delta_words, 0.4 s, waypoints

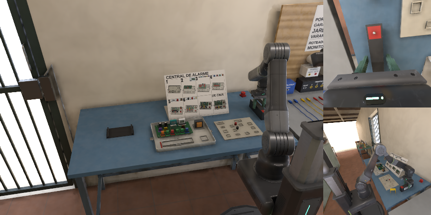R 626 897 1429, 0 100 0, -99 0 -15, 53. Base. Camera 1771, -2 53 85, 100 3 0

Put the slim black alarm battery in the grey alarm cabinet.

R down 20 tipaway 0
